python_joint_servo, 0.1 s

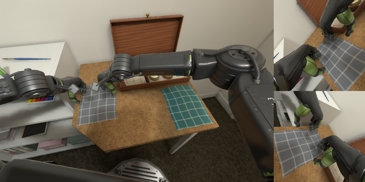R joints 92 -2 -100 88 -112 50 -137, 422 199 74, 0 1 -100, 54 84 1, 44, tips 15 17 124, 21 76 125, 4 76 125, -12 77 121, -28 78 109. L joints 75 89 -85 138 50 -61 59, 374 317 72, 0 0 -100, -100 0 0, 44, tips 15 -17 124, 21 -76 125, 4 -76 125, -12 -77 122, -28 -78 109. Torso joints 332. Base. Head 9 52. Camera 95 15 514, 61 9 -78, 15 -99 0
right.servo_j([1.611, -0.030, -1.745, 1.542, -1.960, 0.866, -2.386])
right.gripper.move(0.044)
right.move_thumb(0.015, 0.017, 0.124)
right.move_index(0.021, 0.076, 0.125)
right.move_middle(0.004, 0.076, 0.125)
right.move_ring(-0.012, 0.077, 0.121)
right.move_little(-0.028, 0.078, 0.109)
left.servo_j([1.301, 1.556, -1.480, 2.411, 0.879, -1.072, 1.035])
left.gripper.move(0.044)
left.move_thumb(0.015, -0.017, 0.124)
left.move_index(0.021, -0.076, 0.125)
left.move_middle(0.004, -0.076, 0.125)
left.move_ring(-0.012, -0.077, 0.122)
left.move_little(-0.028, -0.078, 0.109)
torso.move(0.332)
base.move(0.000, 0.000, 0.000)
head.move(0.151, 0.901)

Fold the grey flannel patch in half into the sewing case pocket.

right.servo_j([1.522, -0.037, -1.700, 1.533, -2.045, 0.909, -2.405])
left.servo_j([1.269, 1.554, -1.521, 2.408, 0.805, -1.039, 1.080])
left.move_little(-0.028, -0.079, 0.109)
